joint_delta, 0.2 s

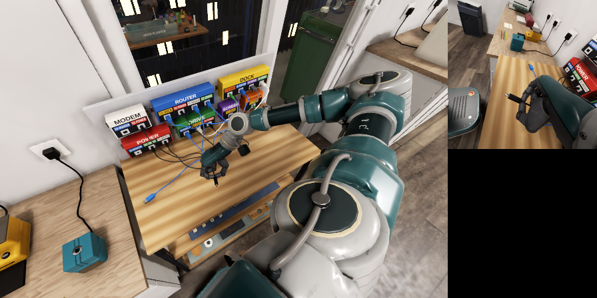R joints 64 87 -96 112 120 -40 -48, 352 -265 96, -24 17 -96, 60 80 -1, 0, tips 17 38 105, 19 53 106, 6 45 62, -10 42 56, -22 41 51. Torso joints 757. Base. Head -46 52. Camera 104 -60 672, 43 -44 -79, -72 -70 0

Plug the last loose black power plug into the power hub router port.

R495509496546404583660500t502513492i503489492m500500500r500500501l500500500 B500500500
